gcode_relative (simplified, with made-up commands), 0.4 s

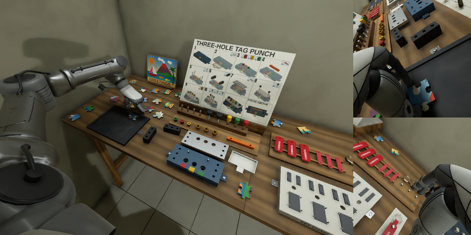R 479 -427 1049, 0 0 -100, 99 14 0, 104, tips 9 -10 133, 25 112 135, 7 113 135, -11 113 131. L 567 506 857, -10 -2 -99, -6 100 -1, 26, tips 15 -21 122, 17 -79 124, 7 -48 72, -11 -45 65. Base. Head 28 42. Camera 128 39 1383, 66 35 -67, 47 -88 0

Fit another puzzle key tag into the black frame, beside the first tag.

T2 G91 G1 X0.0 Y0.3 Z10.6 A0.0 B0.0 C0.0 S27.9
T2 M100 (thumb) -0.4 2.3 0.0
T2 M100 (index) -0.3 -2.4 -0.5
T2 M100 (middle) 0.0 1.2 5.5
T2 M100 (ring) 0.0 0.9 2.9
